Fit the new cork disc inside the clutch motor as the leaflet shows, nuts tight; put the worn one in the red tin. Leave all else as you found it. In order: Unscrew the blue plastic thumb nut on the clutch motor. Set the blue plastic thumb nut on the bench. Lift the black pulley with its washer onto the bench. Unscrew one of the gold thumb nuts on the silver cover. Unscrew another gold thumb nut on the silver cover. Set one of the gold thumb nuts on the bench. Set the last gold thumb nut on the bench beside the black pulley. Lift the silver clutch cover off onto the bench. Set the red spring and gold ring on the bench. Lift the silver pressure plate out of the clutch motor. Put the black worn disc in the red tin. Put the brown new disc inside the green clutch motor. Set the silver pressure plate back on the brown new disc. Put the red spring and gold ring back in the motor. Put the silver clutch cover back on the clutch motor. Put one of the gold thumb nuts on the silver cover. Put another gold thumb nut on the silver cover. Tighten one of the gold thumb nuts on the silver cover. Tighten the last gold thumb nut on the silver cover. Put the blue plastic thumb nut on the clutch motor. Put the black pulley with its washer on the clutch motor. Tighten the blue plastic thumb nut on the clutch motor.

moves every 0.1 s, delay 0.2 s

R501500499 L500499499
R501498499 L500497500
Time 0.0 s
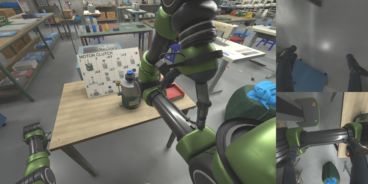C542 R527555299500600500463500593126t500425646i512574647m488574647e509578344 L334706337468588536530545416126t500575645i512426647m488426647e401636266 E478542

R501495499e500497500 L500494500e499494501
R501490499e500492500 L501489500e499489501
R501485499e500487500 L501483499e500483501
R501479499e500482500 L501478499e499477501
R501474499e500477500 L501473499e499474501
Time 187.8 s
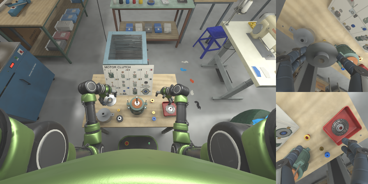C563 R549704336500600500582501442100t500441646i512558647m488558647e552654240 L448685328505600493580500559074t500546645i512456646m488453647e443654240 E500563

Rt500511500i500489500m500488500 L561481504500497499500
Rt500511500i500488500m500488500 L561485503
Rt500512500i500488500m500488500 L562488503501497499500
Rt500512500i500488500m500488500 L561492503501497500500
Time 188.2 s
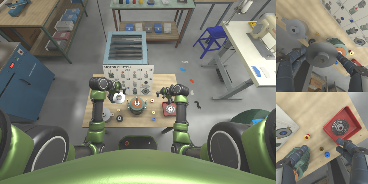C563 R549704336499600500582501442072t500454646i512544647m488544647e552654240 L466677330504600493579501562074t500546645i512456646m488453647e442654243 E500563

Rt500504500i500497500m500498500 L559496503
Rt500505499i500495499m500495499 L547503502500498499500
Rt500504500i500496500m500496500 L533508501500498499500
Rt500505499i500497499m500496499 L517507500
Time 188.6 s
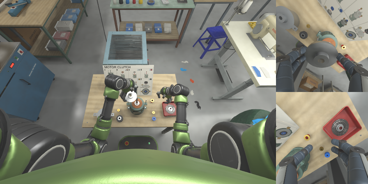C563 R549704336500600500582501442048t500467646i512532647m488531647e552654240 L487674331504600494577501564074t500546645i512456646m488453647e444653249 E500563

R498500500t500510498i500492499m500492499 L507503499
R492506503t500502500i500498500m500499500
R484514508t500507498i500494499m500495499 L500499499
R474524513t500497501i500501501m500502501
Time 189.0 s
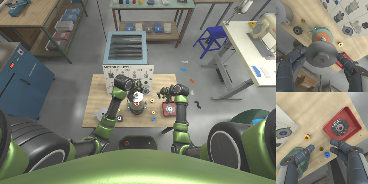C563 R548704336499600500582501442038t500473645i512528646m488527646e552654240 L495677331505600494575501566074t500546645i512456646m488453647e445653251 E500563

R467531518
R464535520500500499500
R464536520
R471531515i500501500
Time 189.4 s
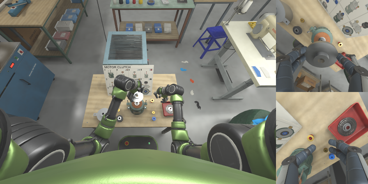C563 R542711340500600500582500442035t500474645i512526646m488526646e552654243 L495677332505600494575500566074t500546645i512456646m488453647e445653251 E500563

R480525509
R489515505
R495508501
hold
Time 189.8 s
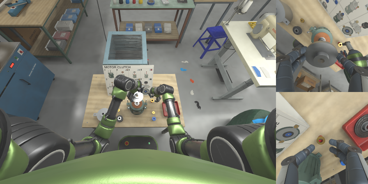C563 R532722345501600500582499442037t500472645i512527647m488527647e552653250 L495677331505600494575500566074t500546645i512456646m488453647e445653250 E500563

hold
hold
hold
L499500500498500498500
L499502500496500497500
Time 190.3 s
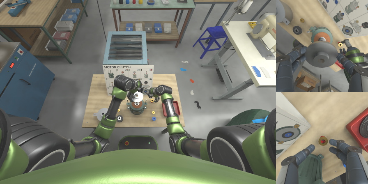C563 R530724346500600500582500442037t500472645i512527647m488527647e552653251 L495677331505600494575500566074t500546645i512456646m488453647e445653251 E500563

L498505501495500496500
L499505501495500496500
L499506501496500496500
L499505500497500497500
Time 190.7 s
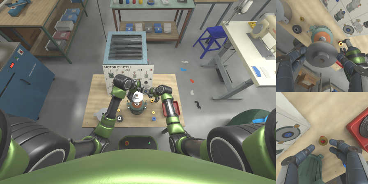C563 R530724346500600500582500442037t500472645i512527647m488527647e552653251 L495678332508599490575500566074t500546645i512456646m488453647e445653251 E500563

L499506500498500498500
L499506499
L500506499
L500505499
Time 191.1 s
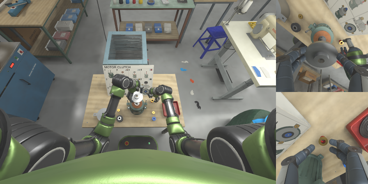C563 R531724346500600500582500442037t500472645i512527647m488527647e552653251 L495680332511598486575500566074t500546645i512456646m488453647e445653252 E500563

L500505499
L500505499
L500506499
L500506499
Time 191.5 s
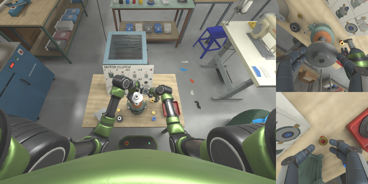C563 R531724346500600500582500442037t500472645i512527647m488527647e552653251 L495683332512598486575501566074t500546645i512456646m488453647e445653251 E500563

L500506499
L499505499
L499506499
L499505499
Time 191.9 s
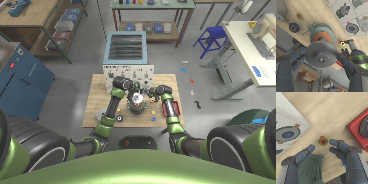C563 R531724346500600500582500442037t500472645i512527647m488527647e552653251 L495686332512598486575501566074t500546645i512456646m488453647e445653251 E500563

hold
hold
hold
L500506498499497499500
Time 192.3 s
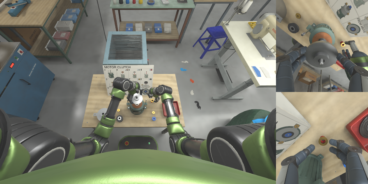C563 R531724346500600500582500442037t500472645i512527647m488527647e552653251 L495688332512598486575501566074t500546645i512456646m488453647e445653250 E500563

L500514498498493498500
L500523498497491497500
L499526499497490497500
L499528499498491497500
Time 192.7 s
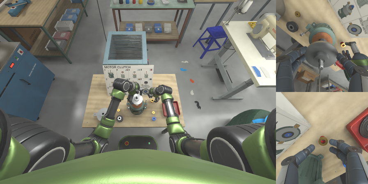C563 R530724346500600500582500442037t500472645i512527647m488527647e552653251 L495691332513598485573501569074t500546645i512456646m488453647e444653249 E500563

L499528498498491498500
L500526498
L500523499
L500518499
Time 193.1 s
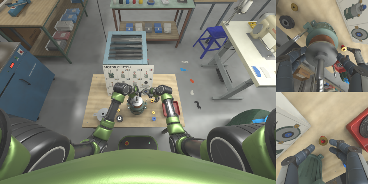C563 R531724346500600500582500442037t500472645i512527647m488527647e552653251 L495700332518597484565501576074t500546645i512456646m488453647e443654247 E500563

L500513499500499500500
L500509499
L500507499
L500505499
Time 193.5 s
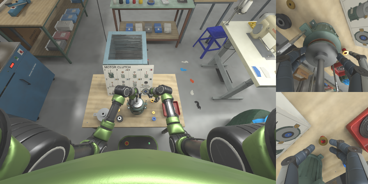C563 R531724346500600500582500442037t500472645i512527647m488527647e552653251 L495707332518597484563501577074t500546645i512456646m488453647e443654246 E500563

hold
hold
Lt500475497m500521497
hold
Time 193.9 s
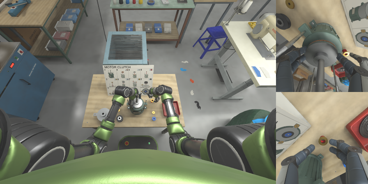C563 R531724346500600500582500442037t500472645i512527647m488527647e552653251 L495709332518597483563502577074t500546645i512456646m488453647e443654247 E500563

hold
L500498499500500500500
hold
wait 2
R500508499500499500500 L500500499501501499500t500485499i500511500m500513499
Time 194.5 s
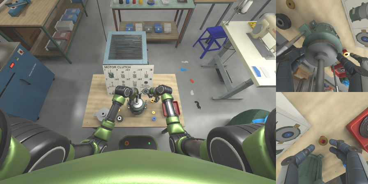C563 R531724346500600500582500442037t500472645i512527647m488527647e552653251 L495709332517597483563502577074t500546645i512456646m488453646e443654247 E500563

R500517499 L501501499t500497500i500502500m500502500
R500524499 L501501499501501499500t500501500i500499500m500499500
R500525499 Lt500502500i500498500m500498500
R500524499 Lt500503500i500497500m500497500
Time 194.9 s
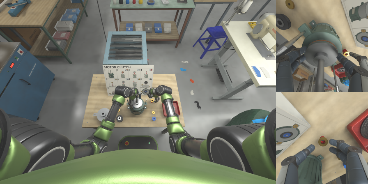C563 R531726346500600500582500443037t500472645i512527647m488527647e552653252 L495709332518597483564502577076t500546645i512455646m488452646e443654247 E500563

R500520499t500504500i500496500m500496500 Lt500506500i500494500m500495500
R500514499t500505500i500495500m500495500 Lt500507500i500492501m500493500
Ri500495500m500495500 Lm500497500
Rt500505500i500495500m500495500 Li500498501
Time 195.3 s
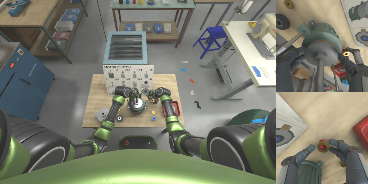C563 R531735346500600500582500443036t500473645i512526647m488526647e552653254 L495709332518597484564501577084t500550645i512450646m488448646e443654247 E500563

Rt500505500i500495500m500495500 L499498499m500501500
R500500499i500495500m500495500 L499489499
Rt500505500i500495500m500495500 L499477499i500501500
Rt500505500i500495500m500495500 L500462499500502500500
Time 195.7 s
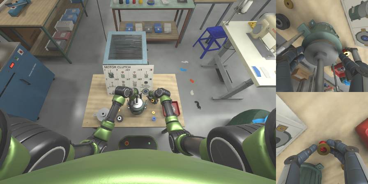C563 R531737346500600500582500443024t500479645i512520647m488520647e552653254 L495709332518597484564501577093t500555645i512445647m488445646e443654247 E500563

Rt500502500i500495500m500494500 L500451499500505500500
Rt500503499i500497499m500497499 L501441500500508500500
Rt500509496i500494497m500493497 L500435500500511500500t500496500i500504500m500505500
Rt500515493i500490495m500490495 L497432499501512500500t500488500i500511500m500512500
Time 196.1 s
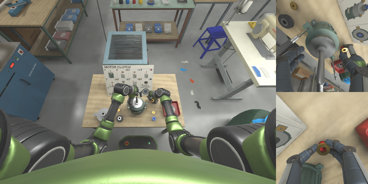C563 R531737346500600500582500443017t500482646i512516647m488516647e552653255 L495699332518597483566501576092t500555645i512446647m488445646e443654247 E500563

Rt500515494i500490496m500489496 L491436497501511501500t500488500i500512500m500512500
Ri500489496m500488495 L473457490502509502500t500488500i500512500m500512500
L454481484503506503500t500489500i500512500m500511500
L439501479503505503500t500496500i500503500m500503500
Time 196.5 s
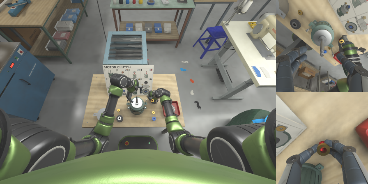C563 R531737346500600500582500443014t500484644i512515646m488516647e552653254 L494677332516597483574500567074t500546646i512454647m488455646e445653253 E500563

L434509477504504503500t500498500i500502500m500502500
L433511477504504503500t500497500i500502500m500502500
L433511477504504503500t500491498i500508499m500507499
L433511477503504503500t500498500i500502500m500501500
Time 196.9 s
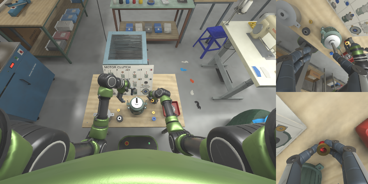C563 R531737346500600500582500443014t500484644i512515646m488515646e552653254 L477674327512598485579500562058t500538646i512462647m488462646e442654246 E500563

L433512477503504503500t500493499i500506499m500506500
L434512478504504504500t500503501i500499500m500500501
L435515478504504504500
L439524479504504504500m500498500
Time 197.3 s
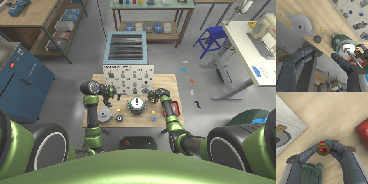C563 R531737346500600500582500443014t500484644i512515646m488515646e552653255 L455677320509599489581499558049t500532645i512467646m488466646e443653235 E500563

L446536481504504504500
L462550486505505504500
L477559491505505504500
L489557495504504504500
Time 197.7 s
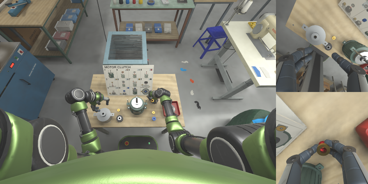C563 R531737346500600500582500443014t500484644i512515646m488515646e552653255 L434684313505600494584499555051t500535646i512467646m488466647e448652230 E500563

L496548497503503503500
L499531498
L500517498
L500507499
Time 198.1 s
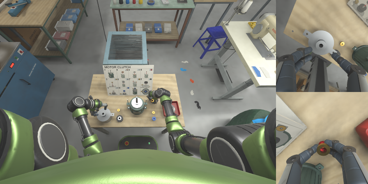C563 R531737346500600500582500443014t500484644i512515646m488515646e552653255 L428703311502600499586499550052t500535646i512466646m488466647e451652227 E500563

hold
hold
hold
R500490500499500499500
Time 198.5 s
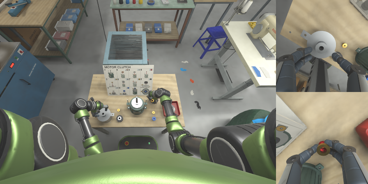C563 R531737346500600500582500443014t500484644i512515646m488515646e552653255 L428707311501600499587500550052t500535646i512466646m488466647e452651226 E500563

R500479500498500497500
R500461500498500497500
R500447499
R500436499499500499500
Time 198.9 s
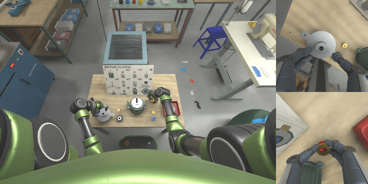C563 R531733346502600499582498443014t500484644i512515646m488515646e552653255 L428707311501600499587500550052t500535646i512466646m488466647e452651226 E500563

R500431499
R501429499
R500428499
R498428498
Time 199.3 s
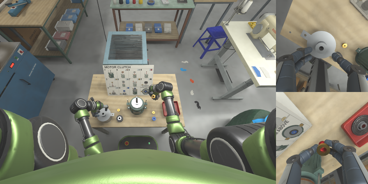C563 R531712347503600498582496443014t500484644i512515646m488515646e552653252 L428707311501600499587500550052t500535646i512466646m488466647e452651226 E500563

R492429496
R481435490
R468443484
R454455479
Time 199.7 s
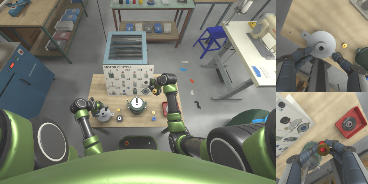C563 R529689346503600498582496443014t500484644i512515646m488515646e552653253 L428707311501600499587500550052t500535646i512466646m488466647e452651226 E500563

R445466475
R439476472
R439484472
R450492477
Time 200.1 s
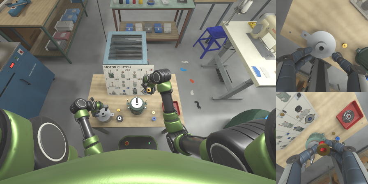C563 R514674340504600498582496443014t500484644i512515646m488515646e550653255 L428707311501600499587500550052t500535646i512466646m488466647e452651226 E500563

R464499483
R479503489
R488503493
R494502496
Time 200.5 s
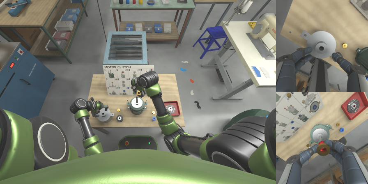C563 R498672333504600498582495443014t500484644i512515646m488515646e547653255 L428707311501600499587500550052t500535646i512466646m488466647e452651226 E500563

hold
R499500499
hold
hold
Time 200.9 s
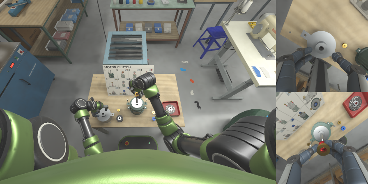C563 R496672332504600498582496443014t500484644i512515646m488515646e546653255 L428707311501600499587500550052t500535646i512466646m488466647e452651226 E500563

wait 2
R501501499499500501500
R501504498
R501506498498501501500
R500507499
R500507499
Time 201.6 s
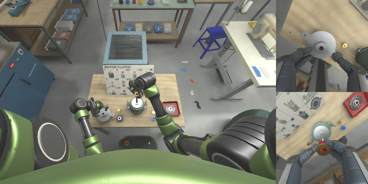C563 R496673332503600497582496443014t500484644i512515646m488515646e546653255 L428707311501600499587500550052t500535646i512466646m488466647e452651226 E500563

R500507499
R501507499500500501500
R501507499
R501507499
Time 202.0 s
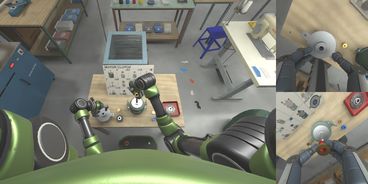C563 R496676331502600495582495442014t500484644i512515646m488515646e547653254 L428707311501600499587500550052t500535646i512466646m488466647e452651226 E500563

R500507499500500500500t500512496m500487495
R500506499
R500506499
R500506499
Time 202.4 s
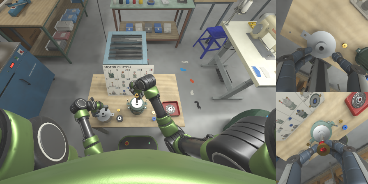C563 R496678331502600495582496442014t500484645i512515646m488515646e547653253 L428707311501600499587500550052t500535646i512466646m488466647e452651226 E500563

R500507499
R500507499
R501507499
R501507499
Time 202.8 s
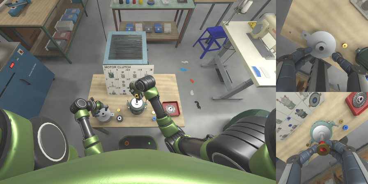C563 R496680331502600495582496442014t500484645i512514646m488515646e548653253 L428707311501600499587500550052t500535646i512466646m488466647e452651226 E500563

R501507499
R501506499
hold
hold
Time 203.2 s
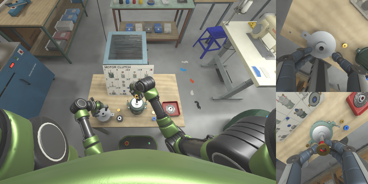C563 R496683332502600495582496442014t500484645i512514646m488515646e548653252 L428707311501600499587500550052t500535646i512466646m488466647e452651226 E500563

hold
R500499499
Rt500513495i500491497
hold
R500503499
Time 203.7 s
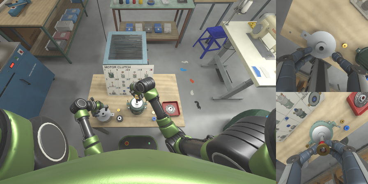C563 R496684331502600495582496442014t500484645i512514646m488515646e548653252 L428707311501600499587500550052t500535646i512466646m488466647e452651226 E500563

R500507499501500499500
R500511498502499499500
R500513498
R500520498
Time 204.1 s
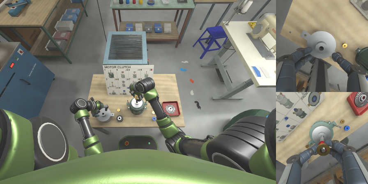C563 R496685331502600496582495442014t500484645i512515646m488515646e548653251 L428707311501600499587500550052t500535646i512466646m488466647e452651226 E500563

R500526499501500500500
R500529499
R500529499
R500524499
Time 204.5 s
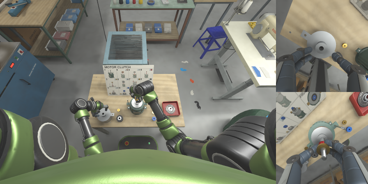C563 R496692331503600497582496443014t500484645i512515646m488515646e549653249 L428707311501600499587500550052t500535646i512466646m488466647e452651226 E500563

R500518499
R500510499
hold
R500501499
